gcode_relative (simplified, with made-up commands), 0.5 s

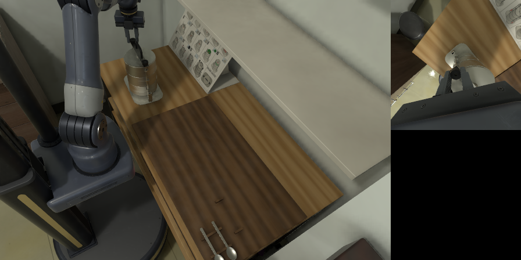R 376 395 212, 0 1 -100, 88 -48 0, 24. Base. Camera 69 -564 907, 35 48 -80, 86 -51 7

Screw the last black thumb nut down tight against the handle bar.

G91 G1 X0.1 Y-0.1 Z-0.2 A-0.2 B-0.2 C22.9 S38.9
